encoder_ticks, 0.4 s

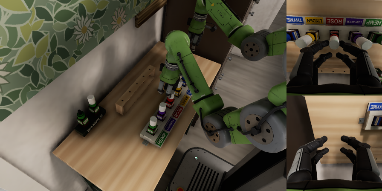R joints 23 -15 50 75 126 140 12, 432 -349 138, 0 0 -100, -2 100 0, 34, tips 19 -25 147, 18 25 147, -18 25 146, -18 -25 146. L joints -33 2 13 98 119 149 63, 397 -10 119, 0 0 -100, -1 100 0, 23, tips 18 19 147, 18 -20 147, -18 -13 145, -18 13 144. Torso joints 839. Base. Camera 208 511 763, 32 -53 -78, -84 -54 2
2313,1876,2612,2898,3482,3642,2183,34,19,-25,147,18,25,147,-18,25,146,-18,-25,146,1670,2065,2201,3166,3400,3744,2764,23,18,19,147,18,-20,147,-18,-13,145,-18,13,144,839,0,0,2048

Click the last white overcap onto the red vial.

2313,1876,2612,2899,3482,3642,2183,34,19,-25,147,18,25,147,-18,25,146,-18,-25,146,1670,2062,2208,3167,3391,3755,2755,31,18,24,147,18,-25,147,-18,-19,145,-18,19,145,839,0,0,2048
